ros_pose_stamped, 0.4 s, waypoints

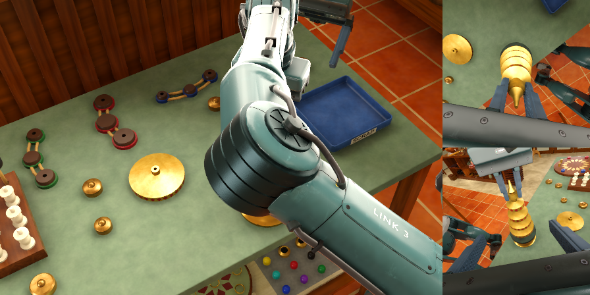R 449 -178 287, -6 86 -50, 100 7 0, 110. L 441 -32 263, 0 0 -100, -100 -9 0, 27. Base. Camera 195 504 891, 35 -54 -77, -87 -49 -5
right_pose: {position: {x: 0.4494, y: -0.1782, z: 0.2869}, orientation: {x: -0.591, y: -0.634, z: -0.340, w: 0.365}}
right_gripper: {position: 0.1100}
left_pose: {position: {x: 0.4409, y: -0.0318, z: 0.2627}, orientation: {x: 0.739, y: -0.673, z: -0.001, w: 0.001}}
left_gripper: {position: 0.0268}
base: {forward: 0.0000, left: 0.0000, turn_left: 0.000}

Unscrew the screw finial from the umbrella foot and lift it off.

right_pose: {position: {x: 0.4495, y: -0.1779, z: 0.2870}, orientation: {x: -0.591, y: -0.634, z: -0.340, w: 0.365}}
left_pose: {position: {x: 0.4415, y: -0.0309, z: 0.2637}, orientation: {x: 0.746, y: -0.666, z: -0.003, w: -0.001}}
left_gripper: {position: 0.0000}
